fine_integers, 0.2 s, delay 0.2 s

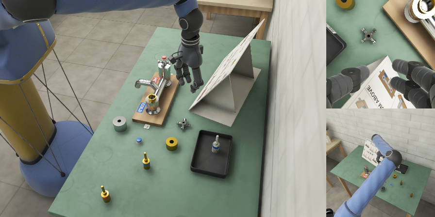R 890 -163 179, 1 -1 -100, -63 78 -1, 33, tips 0 -28 177, 15 27 178, -15 27 178. Base. Camera 977 -978 894, -16 67 -72, 98 20 -3
88978,-16338,17950,-10476,29531,-179,3253,0,-2827,17659,1517,2675,17782,-1517,2677,17799,0,0,0

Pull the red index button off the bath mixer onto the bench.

83146,-8739,19614,-10562,29538,9,3225,0,-2860,17612,1517,2686,17777,-1517,2639,17761,-7,0,2
